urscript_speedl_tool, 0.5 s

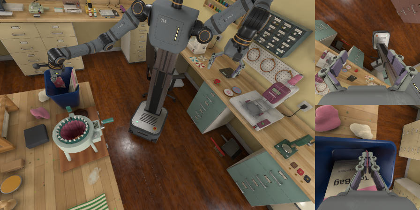R -552 718 704, -44 89 12, -43 -33 84, 1. L 367 363 534, 0 100 0, -94 0 33, 106. Camera 1756, 14 77 62, 98 -18 0

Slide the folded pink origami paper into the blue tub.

speedl(in_tool([-0.026, -0.025, 0.066, 0.00, 0.00, 0.00]), a=5) # right
rq_move(255) # right
speedl(in_tool([0.000, 0.000, 0.000, 0.00, 0.00, 0.00]), a=5) # left
rq_move(0) # left
